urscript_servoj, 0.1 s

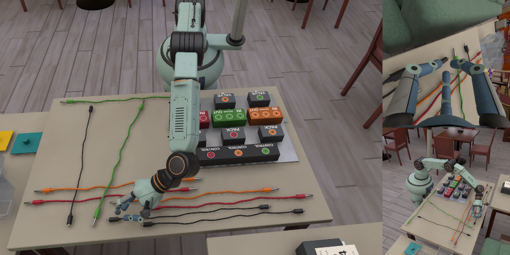R joints 0 65 52 118 -54 -13, 720 -177 60, 27 -72 -64, -69 -61 39, 19, tips 0 -18 147, 15 9 146, -15 9 146. Torso joints 283. Base. Camera 1077 28 884, -65 -1 -76, -3 100 1
servoj([-0.0034, 1.1358, 0.9071, 2.0527, -0.9438, -0.2244])
rq_move(220)
set_thumb([0.000, -0.018, 0.147])
set_index([0.015, 0.009, 0.146])
set_middle([-0.015, 0.009, 0.146])
set_torso([0.283])
set_base([0.000, 0.000, 0.0000])

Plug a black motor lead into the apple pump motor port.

servoj([0.0055, 1.1810, 0.8618, 2.0568, -0.9496, -0.2213])
set_thumb([0.000, -0.018, 0.146])
set_middle([-0.016, 0.009, 0.146])
